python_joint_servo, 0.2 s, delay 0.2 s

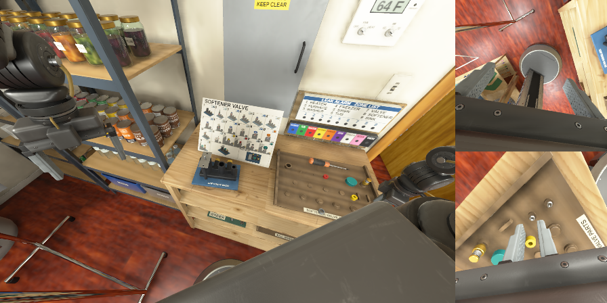R joints 90 112 -114 100 -66 -4 -130, 157 -689 910, 0 0 -100, -46 89 0, 21. L joints 150 13 -140 116 -46 46 -165, 436 196 1232, -10 11 -99, 25 -96 -13, 110. Torso joints 819. Head -20 48. Camera 124 -27 1513, 63 -23 -74, -34 -94 0
right.servo_j([1.567, 1.954, -1.992, 1.739, -1.152, -0.065, -2.275])
right.gripper.move(0.021)
left.servo_j([2.614, 0.226, -2.436, 2.019, -0.809, 0.805, -2.885])
left.gripper.move(0.110)
torso.move(0.819)
head.move(-0.349, 0.838)

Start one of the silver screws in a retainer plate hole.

right.servo_j([1.571, 1.938, -2.045, 1.725, -1.102, -0.068, -2.274])
